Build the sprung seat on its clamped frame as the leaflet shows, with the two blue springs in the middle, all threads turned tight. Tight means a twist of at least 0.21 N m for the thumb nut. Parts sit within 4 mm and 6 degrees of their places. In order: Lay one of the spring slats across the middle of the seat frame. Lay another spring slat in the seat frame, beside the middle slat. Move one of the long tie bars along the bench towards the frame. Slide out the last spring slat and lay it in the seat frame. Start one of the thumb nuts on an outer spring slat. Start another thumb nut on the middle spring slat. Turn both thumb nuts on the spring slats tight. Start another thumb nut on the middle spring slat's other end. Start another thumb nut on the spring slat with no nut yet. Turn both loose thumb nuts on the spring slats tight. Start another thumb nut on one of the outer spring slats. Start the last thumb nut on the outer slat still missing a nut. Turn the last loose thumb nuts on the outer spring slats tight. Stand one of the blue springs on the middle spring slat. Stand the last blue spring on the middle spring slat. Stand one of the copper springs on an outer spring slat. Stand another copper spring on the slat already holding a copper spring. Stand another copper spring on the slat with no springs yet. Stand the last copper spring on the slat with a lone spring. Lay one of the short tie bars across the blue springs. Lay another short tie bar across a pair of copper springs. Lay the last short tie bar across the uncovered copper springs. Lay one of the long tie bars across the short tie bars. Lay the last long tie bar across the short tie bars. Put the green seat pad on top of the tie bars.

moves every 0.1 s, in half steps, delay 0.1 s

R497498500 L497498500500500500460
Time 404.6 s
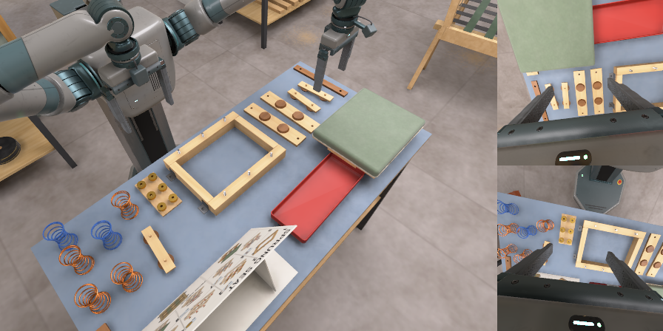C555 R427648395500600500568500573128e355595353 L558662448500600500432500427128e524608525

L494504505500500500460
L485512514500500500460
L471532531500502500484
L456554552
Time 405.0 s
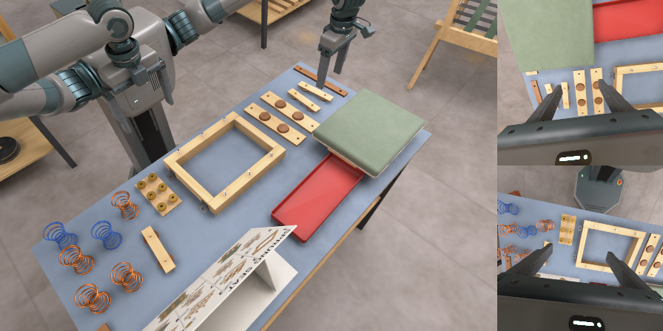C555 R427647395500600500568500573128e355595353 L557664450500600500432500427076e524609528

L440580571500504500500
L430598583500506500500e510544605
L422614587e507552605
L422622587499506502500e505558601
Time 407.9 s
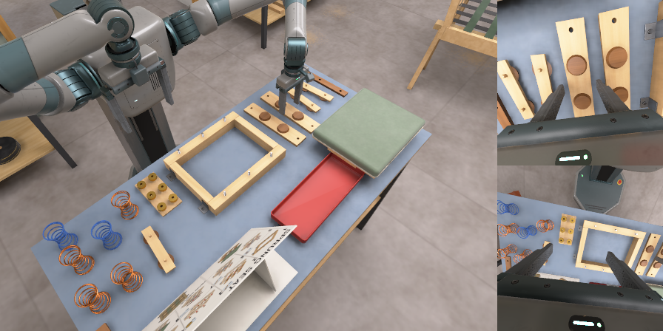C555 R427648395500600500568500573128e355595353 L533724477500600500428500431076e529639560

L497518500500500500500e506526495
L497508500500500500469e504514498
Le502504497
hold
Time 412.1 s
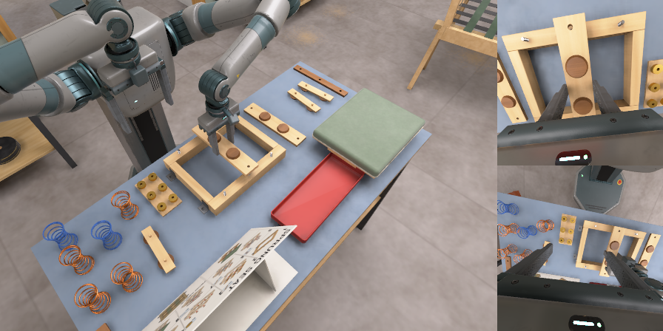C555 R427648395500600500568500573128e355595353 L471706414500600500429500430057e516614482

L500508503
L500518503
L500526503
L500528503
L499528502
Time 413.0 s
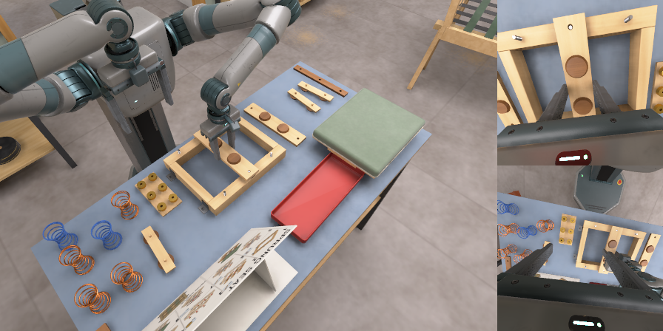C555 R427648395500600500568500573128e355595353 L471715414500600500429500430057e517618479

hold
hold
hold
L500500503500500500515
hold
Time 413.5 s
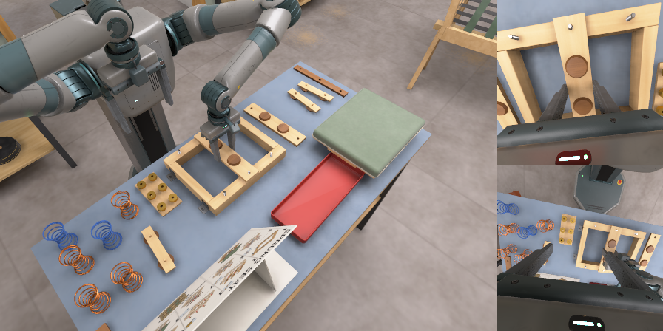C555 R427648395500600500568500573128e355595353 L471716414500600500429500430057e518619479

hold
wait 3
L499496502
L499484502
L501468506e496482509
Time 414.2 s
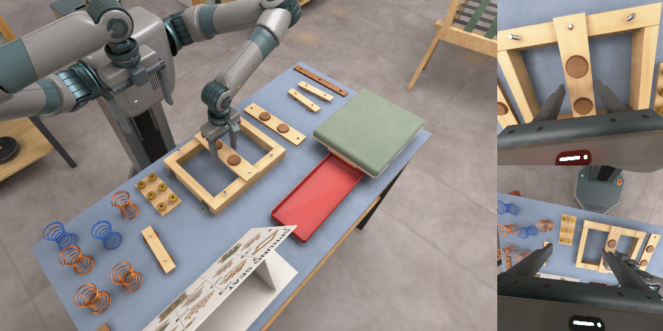C555 R427648395500600500568500573128e355595353 L471716414500600500429500430072e518619479

L510444514e497470525
L523426526e504462549
L551420553500498500500e522468587
L579428582e537480621
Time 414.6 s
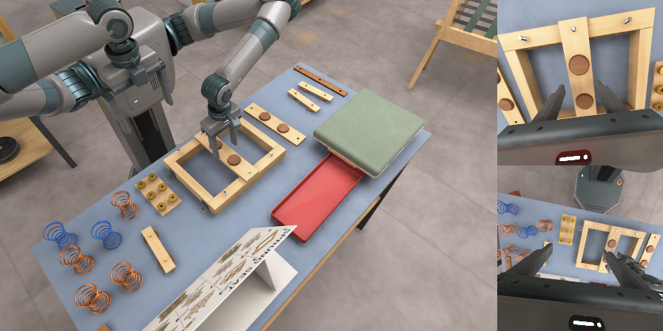C555 R427648395500600500568500573128e355595353 L473707416500600500429500430072e518613486

L603450607e548498647
L616474621500498500504e549514659
L622496625e547532663
L622510625500496500500e539544660
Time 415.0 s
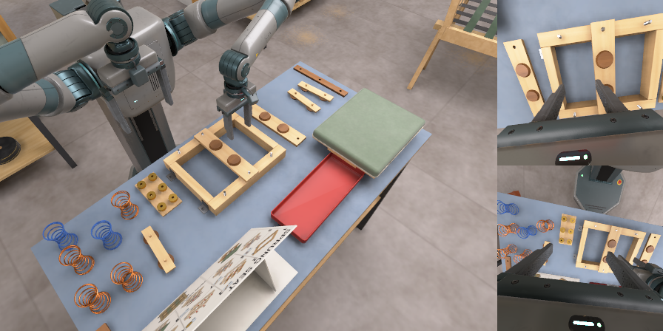C555 R427648395500600500568500573128e355595353 L489700432500600499430499429076e526614511

L619528623e532556652
L614546617e525564642
L597570602503498500500e520568614
L579584582
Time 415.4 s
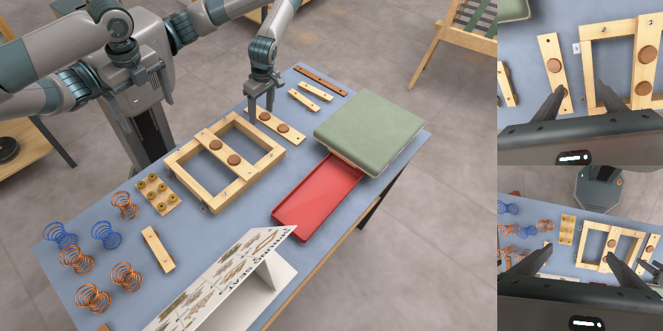C555 R427648395500600500568500573128e355595353 L508705451499600499431499428076e530624535

L552580554
L528566530
L511538512
hold
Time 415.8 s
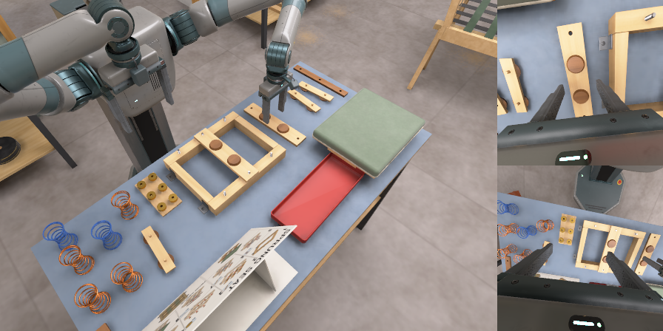C555 R427648395500600500568500573128e355595353 L517717460499600500431499428076e532631542

L499504502
hold
hold
hold
hold
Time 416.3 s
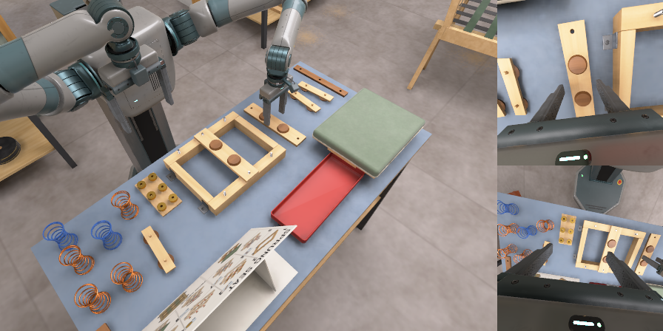C555 R427648395500600500568500573128e355595353 L517718460500600500431500428076e532632542

hold
L496498499
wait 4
L497508500
L497518500
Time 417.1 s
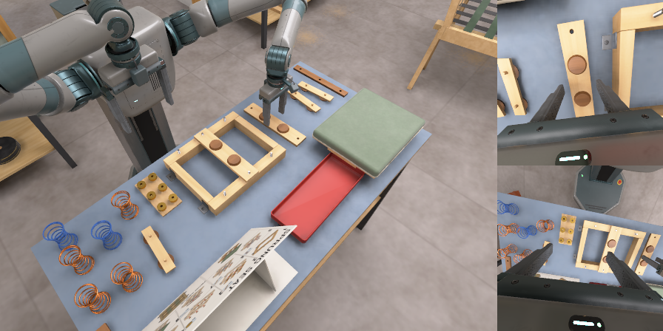C555 R427648395500600500568500573128e355595353 L517718460500600500431500428076e532632541

L497532500
L498542499
L497540500
L499532502
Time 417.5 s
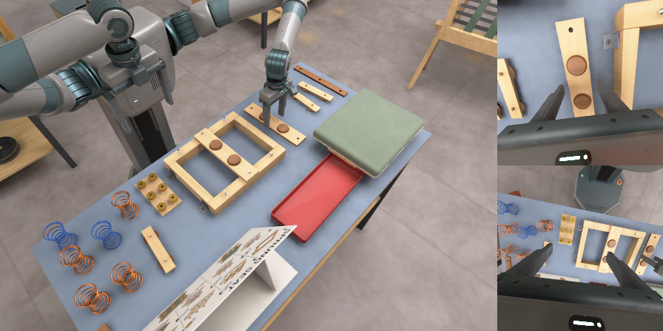C555 R427648395500600500568500573128e355595353 L516724460500600500431500428076e533635540

L497518500498498499500
L497506500498498499469
hold
hold
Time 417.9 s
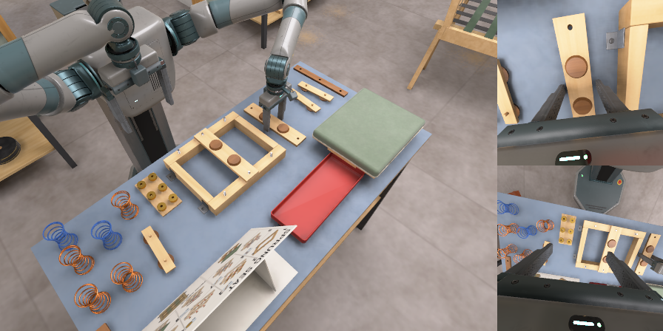C555 R427648395500600500568500573128e355595353 L516727460500600500432500427057e534636540

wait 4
L498486499
L497470498e495480497
L490442493
L480414483
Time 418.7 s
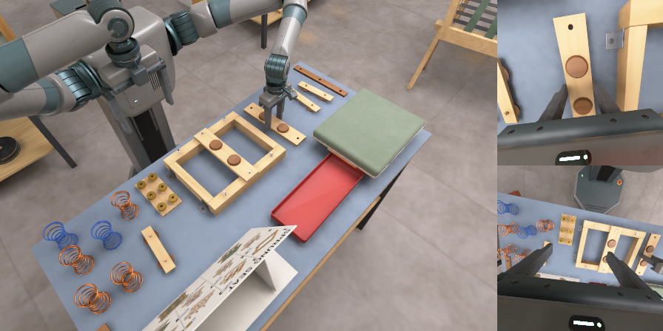C555 R427648395500600500568500573128e355595353 L516725460500600500432500427057e533634540

L461392465500502500500
L442382444e482426439
L422390423502504501500e478420409
L410404412
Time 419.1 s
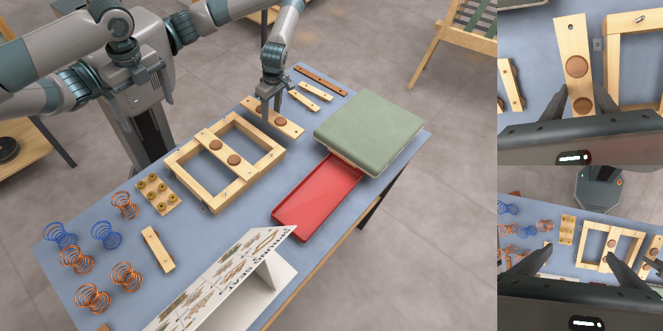C555 R427647395500600500568500573128e355595353 L511709454500600499431500427057e530623533

L407432410500504500500
L411460415500504500500
L425500430
L439530445
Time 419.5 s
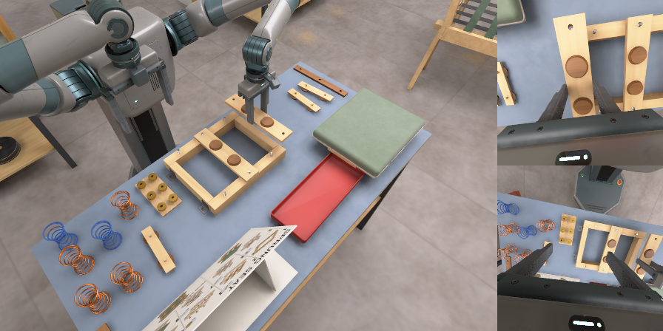C555 R427648395500600500568500573128e355595353 L497699440501600500430501429057e527615515

L459544464e497512439
L477542481e500514461
L490528493e501510481
L496514499
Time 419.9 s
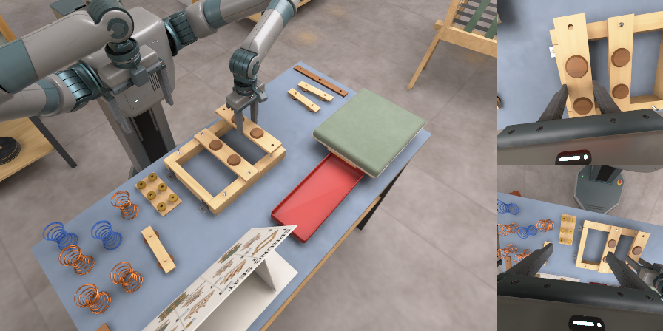C555 R427648395500600500568500573128e355595353 L490705434500600500429500429057e526617507

hold
hold
hold
L499508502
L500518503
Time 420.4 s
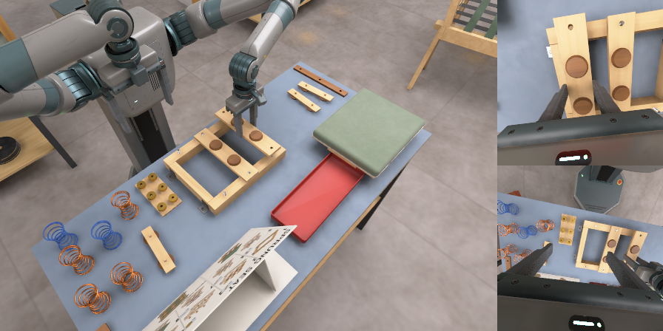C555 R427648395500600500568500573128e355595353 L490706433500600500429500429057e526617507

L500526503
L500530503
L498530503
L498528503
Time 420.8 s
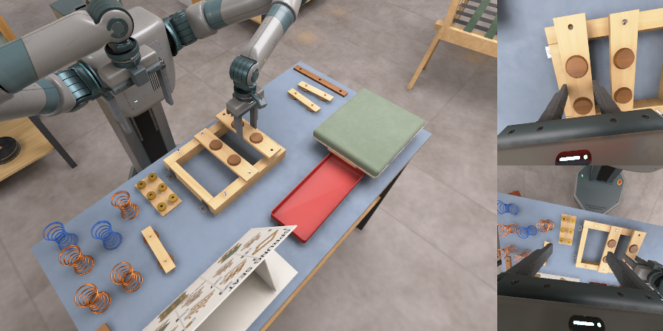C555 R427648395500600500568500573128e355595353 L490711434500600500429500429057e527620506

L499526502
L499522502
L499516502
hold
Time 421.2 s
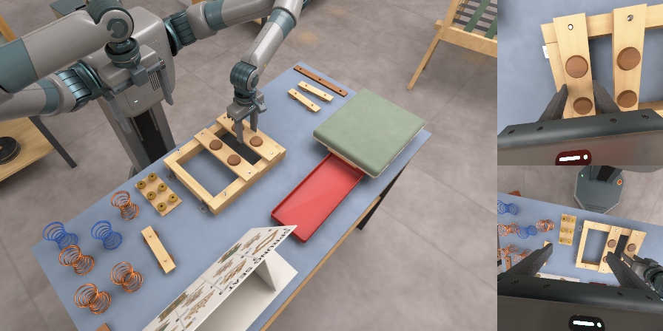C555 R427648395500600500568500573128e355595353 L490715434500600500429500429057e528622505

hold
hold
L499500502500500500515
hold
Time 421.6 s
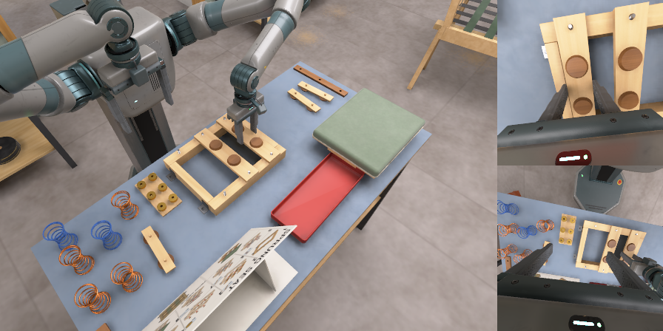C555 R427648395500600500568500573128e355595353 L490716434500600500429500429069e528622505

hold
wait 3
L499490502
L499478502
L504454508
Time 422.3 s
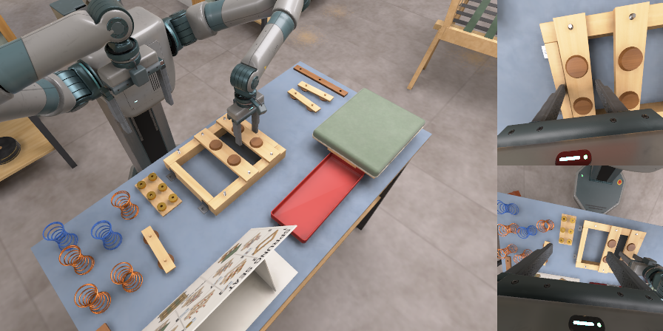C555 R427648395500600500568500573128e355595353 L490715434500600500429500429072e528622505

L512428518e491466533
L533416540e496466568
L560416571e503476607
L585436602e510502639
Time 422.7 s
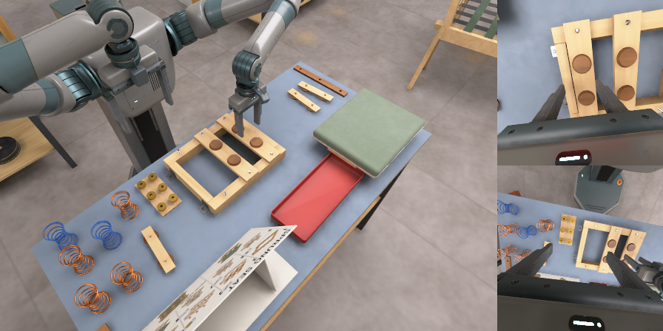C555 R427648395500600500568500573128e355595353 L495703438500600500429500429072e527617515

L603460621e512524657
L612482633500500500476e507542664
L615496635
L617504636
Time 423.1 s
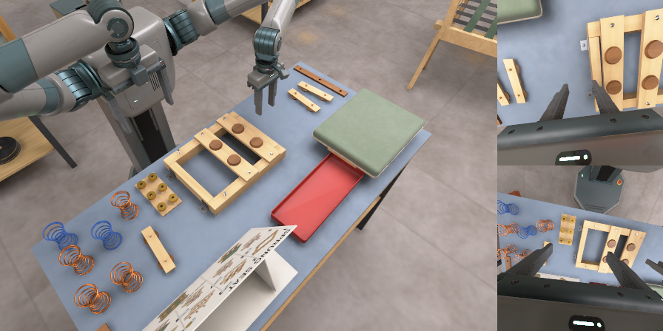C555 R427648395500600500568500573128e355595353 L512699458500600499429499429048e529622541

L615508635
L617508636e479566634
L617508636504498498500e474562621
L617506636e469558610
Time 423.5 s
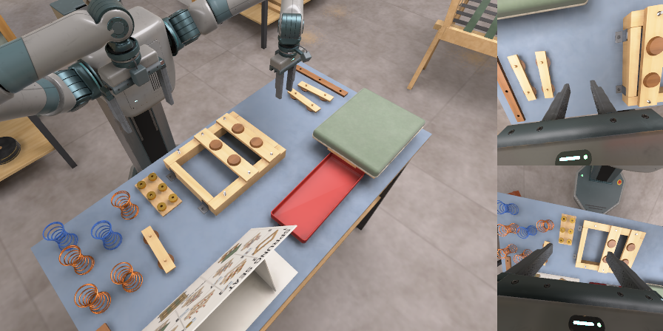C555 R427647395500600500568500573128e355595353 L531700479499600499429499429048e526633565

L617508636e468560597
L617508636e467558589
L617510636e469556576
L615518635e471548563
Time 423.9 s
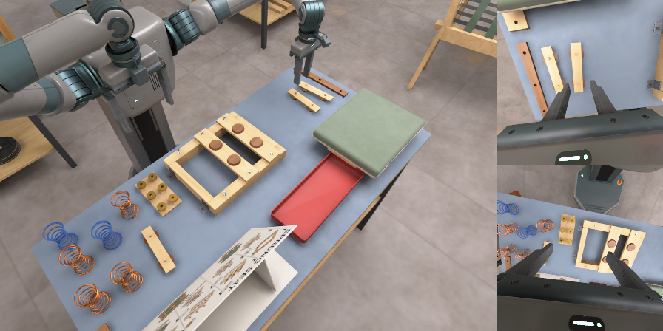C555 R427647395500600500568500573128e355595353 L549701500499600499430499429048e520643580

L615530632
L602550619
L586574600
L560584571502498497500
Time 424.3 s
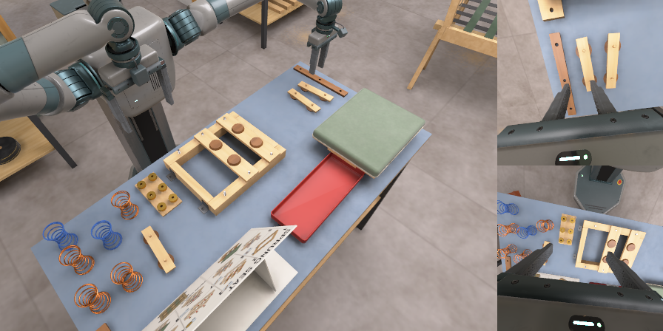C555 R427648395500600500568500573128e355595352 L566708520499600499430499429048e516650588

L535576544
L517554522
hold
hold
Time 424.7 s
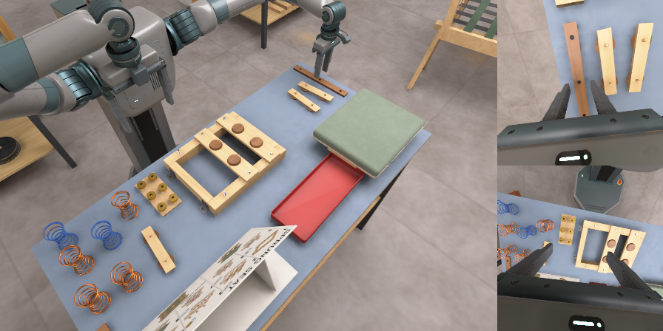C555 R427648395500600500568500573128e355595352 L571719525500600500430500428048e515653590

hold
hold
L500508500
L500518500
L500530500
